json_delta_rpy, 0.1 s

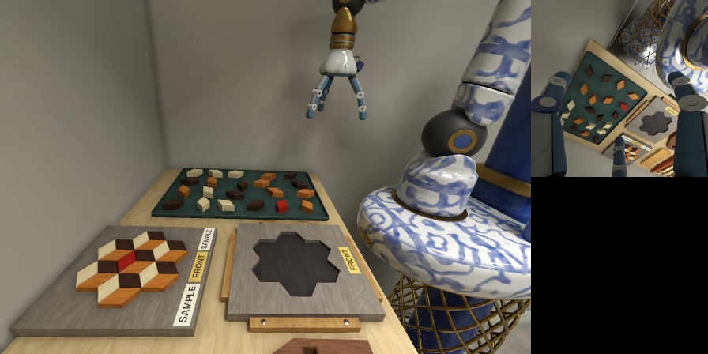R 268 -182 246, 0 0 -100, 0 100 0, 142, tips 0 -82 147, 71 41 147, -71 41 147. Base. Camera 535 454 338, -14 -90 -41, -99 13 5

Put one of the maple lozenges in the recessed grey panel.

{"arm": {"position": {"x": 2.3, "y": 2.0, "z": -1.0}, "thumb": {"thumb_x": 0.0, "thumb_y": 3.0, "thumb_z": 0.0}, "index": {"index_x": -2.5, "index_y": -1.5, "index_z": 0.0}, "middle": {"middle_x": 2.5, "middle_y": -1.5, "middle_z": 0.0}}}
